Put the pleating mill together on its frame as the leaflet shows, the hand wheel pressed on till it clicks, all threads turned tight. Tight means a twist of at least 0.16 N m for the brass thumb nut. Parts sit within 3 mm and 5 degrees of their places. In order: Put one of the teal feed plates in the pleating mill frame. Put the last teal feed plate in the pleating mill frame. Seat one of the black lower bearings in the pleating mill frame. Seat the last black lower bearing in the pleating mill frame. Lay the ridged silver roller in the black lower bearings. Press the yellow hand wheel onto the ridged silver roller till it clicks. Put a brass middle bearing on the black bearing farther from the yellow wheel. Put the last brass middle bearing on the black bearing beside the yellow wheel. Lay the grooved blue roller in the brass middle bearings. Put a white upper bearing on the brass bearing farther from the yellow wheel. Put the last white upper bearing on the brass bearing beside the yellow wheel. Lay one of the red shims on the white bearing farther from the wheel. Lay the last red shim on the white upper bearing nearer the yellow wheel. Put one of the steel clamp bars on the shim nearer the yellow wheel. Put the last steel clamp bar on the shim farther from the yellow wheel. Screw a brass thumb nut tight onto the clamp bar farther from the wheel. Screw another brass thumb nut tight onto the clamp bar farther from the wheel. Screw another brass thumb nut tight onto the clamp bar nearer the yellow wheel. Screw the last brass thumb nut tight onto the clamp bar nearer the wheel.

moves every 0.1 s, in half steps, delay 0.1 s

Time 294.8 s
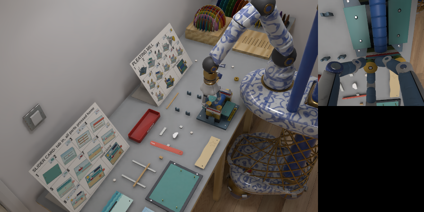C547 R538789519500600500525500403022t500481645i516508646m483510646e591666535

R500500504500614500500
R500500504502614500500
R500502504502616500500i487494494m510490494
R500502504500616500500
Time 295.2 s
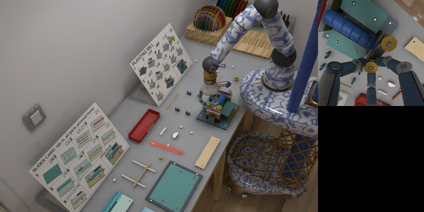C547 R538789519500600500444500417022t500482645i517508646m484511646e592666530

R500500504500616500500
R500500504500616500500
R502502504500616500500e506506470
R502502504500616500500
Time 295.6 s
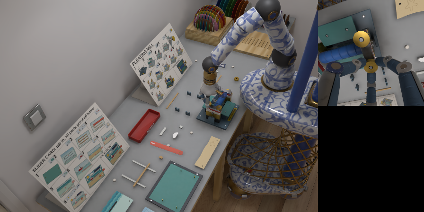C547 R538789519499600500401499489022t500481645i517508646m484510646e593667525

R502500504502616498500
R502500504502616498500i486494493m509489494
R502502504500616500500
R504502504500616500500
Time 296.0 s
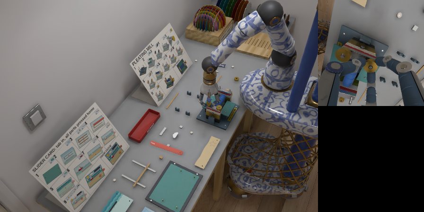C547 R538789519500600500427500568022t500481646i517508646m484509645e595668519

R504500504502614500500e509512460
R502500504502614500500
R502500502502616500500i487495494m508491495
R502502502500616500500
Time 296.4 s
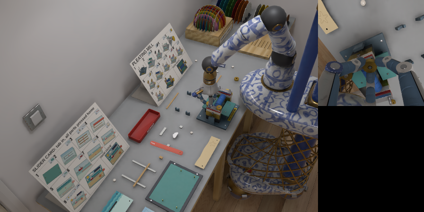C547 R538789520500600500504500600022t500480646i516508646m483508645e596670512

R502502502500616500500
R502500502502616500500
R502500502502616500500e509526451
R500500500500616500500t499510496i490494494m511493494
